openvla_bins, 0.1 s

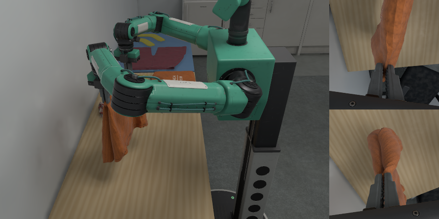R -170 -170 1381, 3 83 56, 95 15 -27, 3. L -242 -40 1197, 2 82 56, 95 15 -26, 6. Base. Camera 1896, -3 -82 -57

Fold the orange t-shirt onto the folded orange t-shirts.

122 125 132 128 119 123 1 131 126 130 128 120 122 16 128 128 128
